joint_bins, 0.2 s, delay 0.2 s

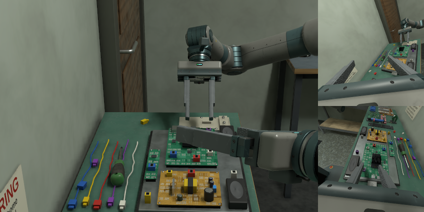R joints 59 34 -51 119 -90 75 -18, 517 6 84, -2 73 -69, 100 3 0, 56. L joints 6 59 51 102 116 -86 129, 482 548 291, 70 -68 -20, -70 -64 -31, 128. Torso joints 614. Base. Camera 497 1234 629, 10 -92 -39, -99 -10 -2

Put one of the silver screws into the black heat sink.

122 143 128 143 127 130 129 111 128 128 128 128 128 128 128 255 128 128 128 128
